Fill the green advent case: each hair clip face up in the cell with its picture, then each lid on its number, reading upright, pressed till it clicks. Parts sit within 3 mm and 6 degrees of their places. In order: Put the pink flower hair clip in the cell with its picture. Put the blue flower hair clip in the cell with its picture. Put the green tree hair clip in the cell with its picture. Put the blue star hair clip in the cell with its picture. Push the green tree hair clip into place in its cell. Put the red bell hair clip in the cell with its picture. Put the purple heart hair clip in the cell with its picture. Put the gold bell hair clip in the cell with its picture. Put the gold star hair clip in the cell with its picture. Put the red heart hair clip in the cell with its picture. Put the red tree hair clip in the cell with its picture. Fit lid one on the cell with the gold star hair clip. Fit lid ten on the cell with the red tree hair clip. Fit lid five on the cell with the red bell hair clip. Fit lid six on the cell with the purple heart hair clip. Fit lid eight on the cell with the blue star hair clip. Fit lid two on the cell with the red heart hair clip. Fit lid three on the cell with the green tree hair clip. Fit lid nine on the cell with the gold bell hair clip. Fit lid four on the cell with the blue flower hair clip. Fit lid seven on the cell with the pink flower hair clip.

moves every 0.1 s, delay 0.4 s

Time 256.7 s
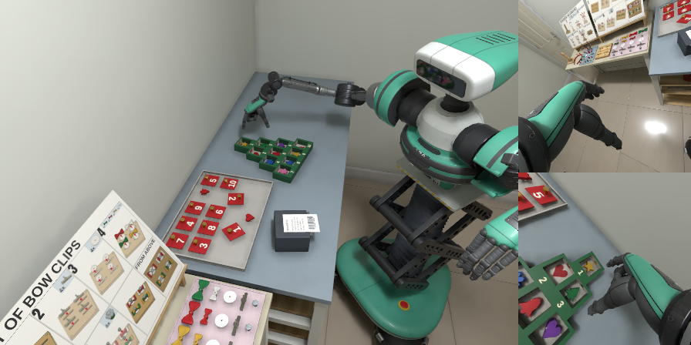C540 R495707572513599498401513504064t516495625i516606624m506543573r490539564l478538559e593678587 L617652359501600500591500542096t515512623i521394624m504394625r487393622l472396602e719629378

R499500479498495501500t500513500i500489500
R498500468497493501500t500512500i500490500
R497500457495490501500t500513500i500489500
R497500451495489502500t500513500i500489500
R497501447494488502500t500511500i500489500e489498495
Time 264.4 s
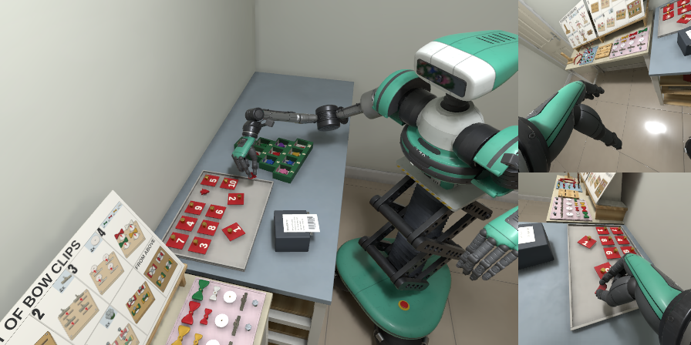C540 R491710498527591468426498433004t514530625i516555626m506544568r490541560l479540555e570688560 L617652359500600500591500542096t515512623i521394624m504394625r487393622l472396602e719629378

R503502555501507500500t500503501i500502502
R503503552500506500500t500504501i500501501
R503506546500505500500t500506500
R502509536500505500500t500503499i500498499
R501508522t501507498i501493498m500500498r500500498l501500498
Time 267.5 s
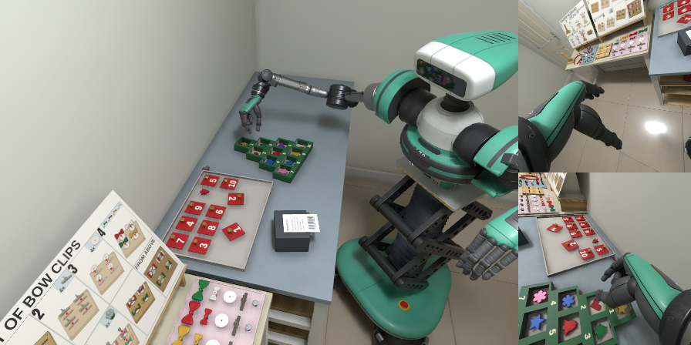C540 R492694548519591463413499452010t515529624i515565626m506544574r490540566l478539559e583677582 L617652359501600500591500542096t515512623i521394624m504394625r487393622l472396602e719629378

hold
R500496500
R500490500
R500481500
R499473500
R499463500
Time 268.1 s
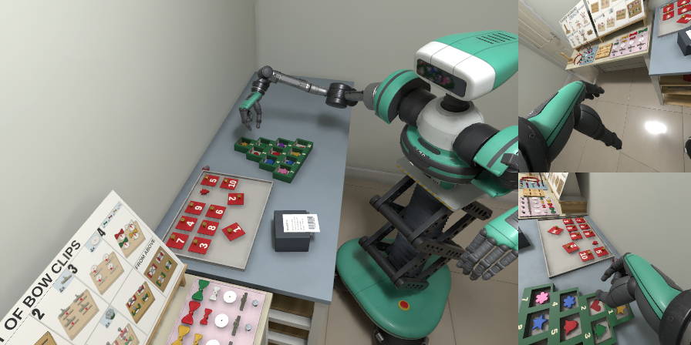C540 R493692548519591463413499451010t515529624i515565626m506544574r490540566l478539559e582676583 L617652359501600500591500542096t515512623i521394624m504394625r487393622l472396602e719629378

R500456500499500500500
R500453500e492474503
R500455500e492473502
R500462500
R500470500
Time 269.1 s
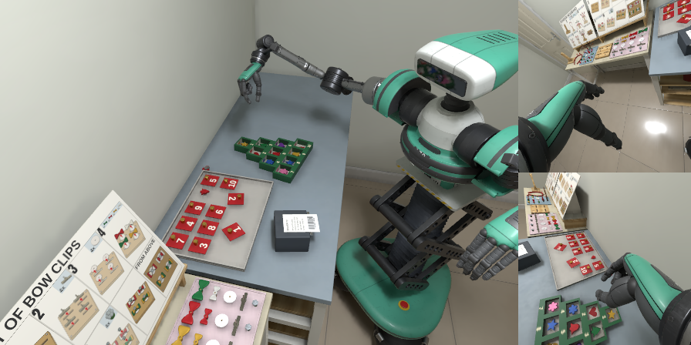C540 R493660548519591462413499451010t515529624i515565626m506544574r490540566l478539559e575659583 L617652359501600500591500542096t515512623i521394624m504394625r487393622l472396602e719629378

hold
R504500499501500501500
R509499496502501502500
R518499493505501502500e515506510
R527499489507501503500e513515507
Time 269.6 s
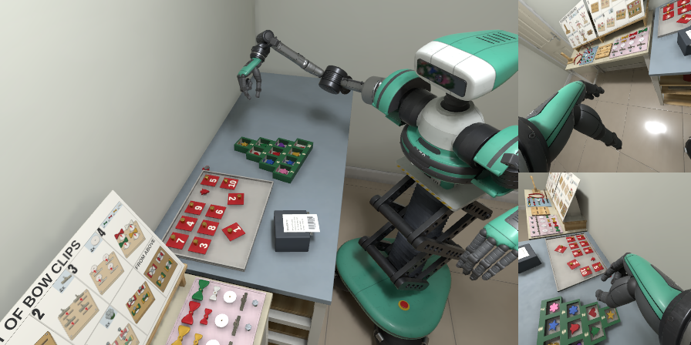C540 R493657548519590462413498451010t515529624i515565626m506544574r490540566l478539559e574658583 L617652359501600500591500542096t515512623i521394624m504394625r487393622l472396602e719629378

R536499485509501504500e512527502
R543498483511502505500
R548498483512502505500
R550499482512502505500
R548499482512502504500e514508505
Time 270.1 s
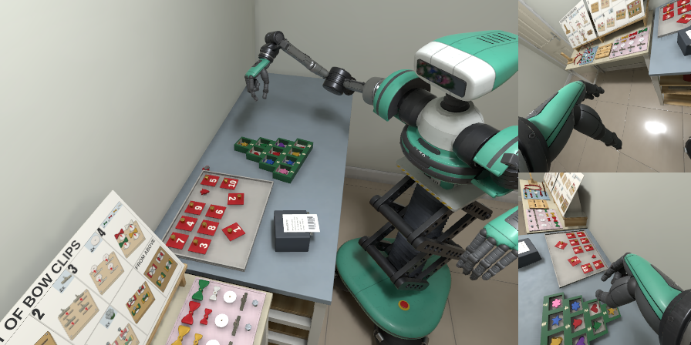C540 R501657544515594469412498453010t515529624i515565626m506544574r490540566l478539559e579661586 L617652359501600500591500542096t515512623i521394624m504394625r487393622l472396602e719629378

R544499483512502504500e515497510
R537499485510501503500e513493510
R529499488507501502500e508493507
R519499492505500501500
R512500495503500500500
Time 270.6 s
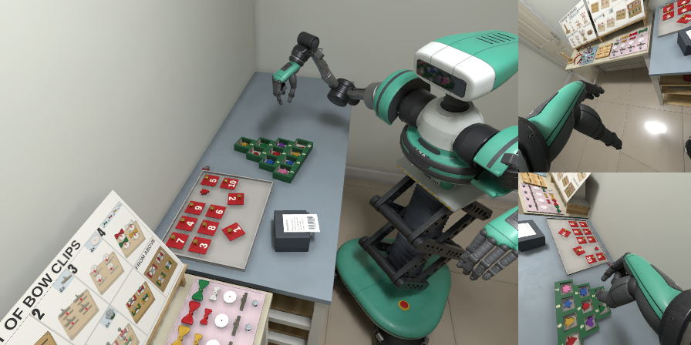C540 R525657537504599489410499457010t515529624i515565626m506544574r490540566l478539559e586674586 L617652359501600500591500542096t515512623i521394624m504394625r487393622l472396602e719629378

hold
R502499499501500500500
hold
hold
hold
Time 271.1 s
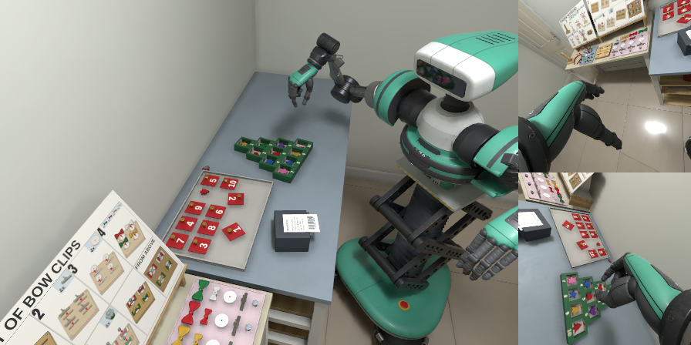C540 R537657532500600500409500458010t515529624i515565626m506544574r490540566l478539559e590672589 L617652359501600500591500542096t515512623i521394624m504394625r487393622l472396602e719629378

B500499496
B500498489
B500497481
B500496474
B500494466
B499493459
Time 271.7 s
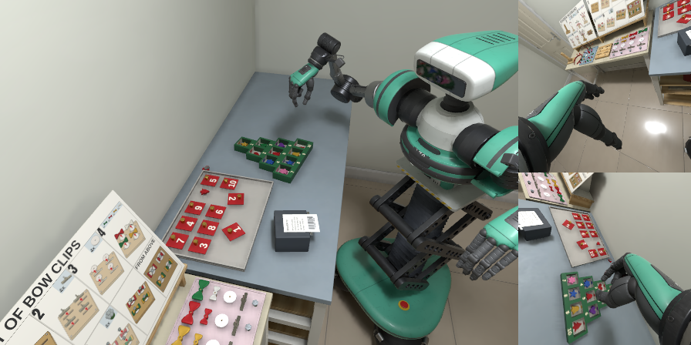C540 R537657533500600500409500459010t515529624i515565626m506544574r490540566l478539559e590671589 L616652359500600500591500542096t515512623i521394624m504394625r487393622l472396602e719629378

B499492451
B499491445
B499490439
B499489433
B499488428
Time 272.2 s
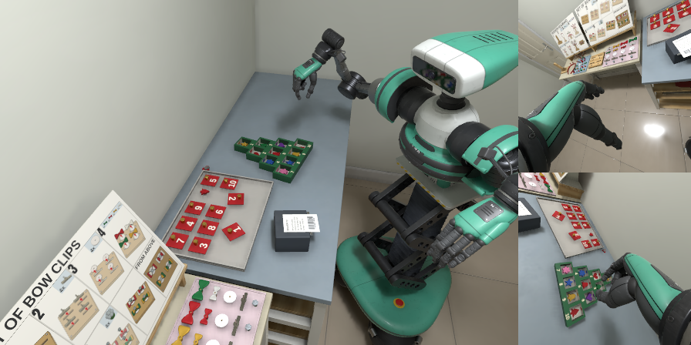C540 R542657547500600501405500468010t515529624i515565626m506544574r490540566l478539559e600671598 L602652366500600500595500532096t515512623i521394624m504394625r487393622l472396602e706629374

B499487424
B499487420
B499486417
B498486415
B498486413
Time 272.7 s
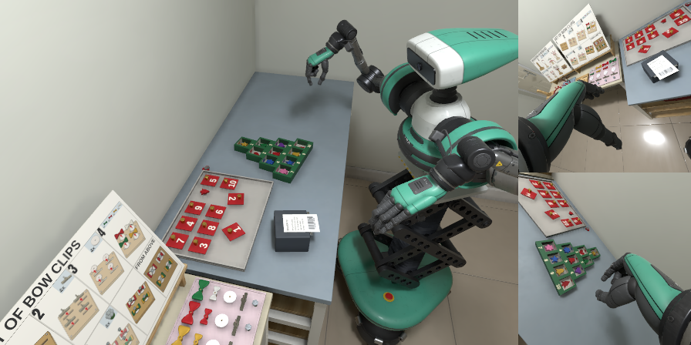C540 R558657578500600500400500491010t515529624i515565626m506544574r490540566l478539559e626671614 L576652388501600500600500510096t515512623i521394624m504394625r487393622l472396602e679629372

B498486413
B499485413
R500500500 B499485414
B499486415
B498487417
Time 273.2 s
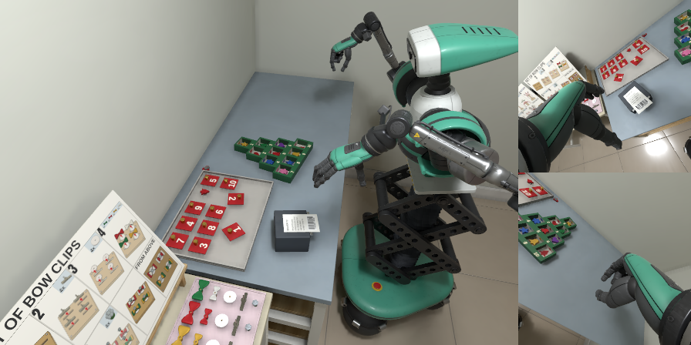C540 R588657611500600500402500521010t515529624i515565626m506544574r490540566l478539559e665671625 L549652424501600500598499479096t515512623i521394624m504394625r487393622l472396602e643629378

B498487420
B499487424
B499488429
B499489433
B499490439
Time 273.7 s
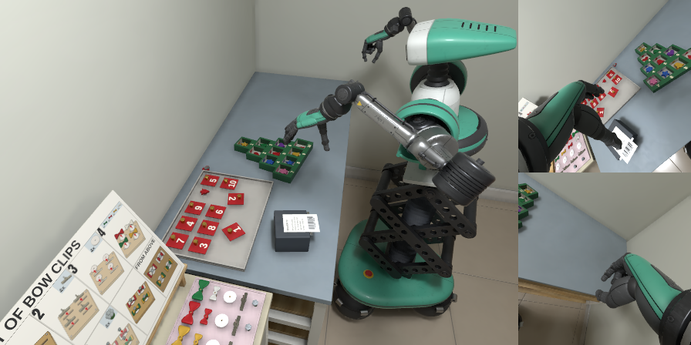C540 R629657634500600500413500550010t515529624i515565626m506544574r490540566l478539559e706671623 L534652468500600499587499450096t515512623i521394624m504394625r487393622l472396602e609629395

B499491445
B499492452
B500493459
B500494466
B500496473
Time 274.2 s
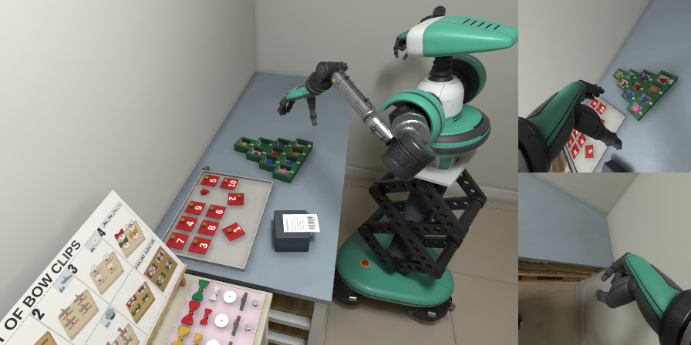C540 R666657642500600500429500570010t515529624i515565626m506544574r490540566l478539559e738671613 L532652506500600499571499430096t515512623i521394624m504394625r487393622l472396602e587629417

B500497481
B500498490
hold
hold
hold
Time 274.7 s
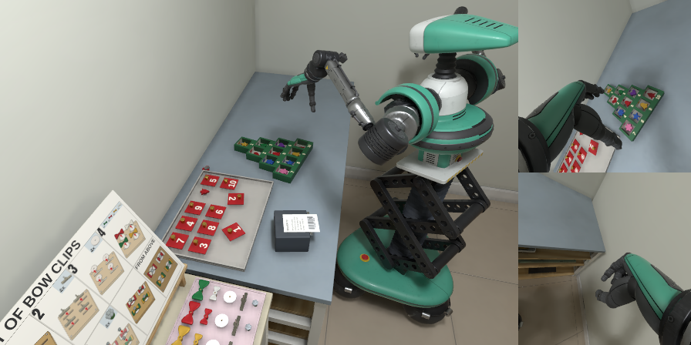C540 R687657643500600500439500579010t515529624i515565626m506544574r490540566l478539559e754671604 L536652527500600499561499421096t515512623i521394624m504394625r487393622l472396602e577629431

hold
L498502500499497499500
L494505500498493497500
L490509500496488496500
L485513499495482495500e485498511
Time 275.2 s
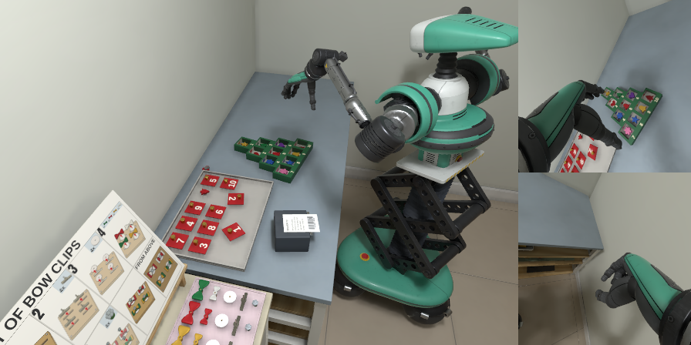C540 R690657643500600500441500581010t515529624i515565626m506544574r490540566l478539559e756671602 L536652529500600499559500420096t515512623i521394624m504394625r487393622l472396602e576629433

L481517499494476494500
L477520499494471494500
L474523498494467495500
L471526497495463497500
L470529495495460500500
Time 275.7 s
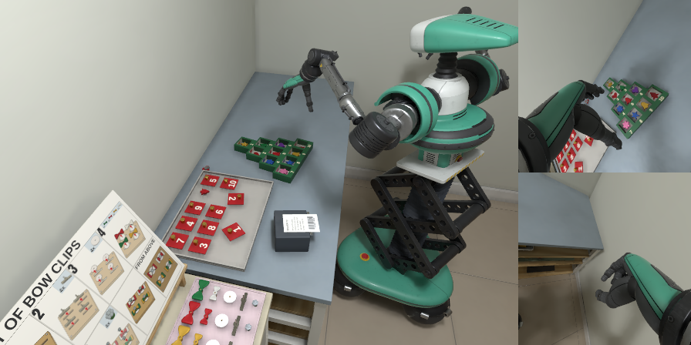C540 R690657643500600500441500581010t515529624i515565626m506544574r490540566l478539559e756671602 L532657529508600495575491434096t515512623i521394624m504394625r487393622l472396602e572628436

L470530492496458502500
L471531489497458505500
L473531486497459507500e484519515
L476529483497462508500e488517512
L480526482498466509500e491519509
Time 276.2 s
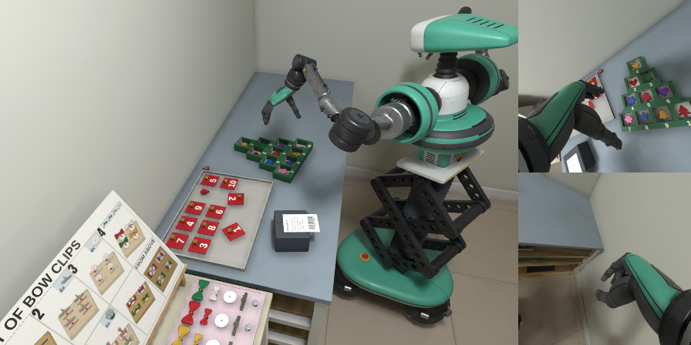C540 R690657643500600500441500581010t515529624i515565626m506544574r490540566l478539559e756671602 L518670527518598495598481494096t515512623i521394624m504394625r487393622l472396602e560630446

L484522483498471509500e493519507
L488517486498478508500e495513506
L493512489498485506500e497510503
L497506494499492504500e499506502
Le500502500
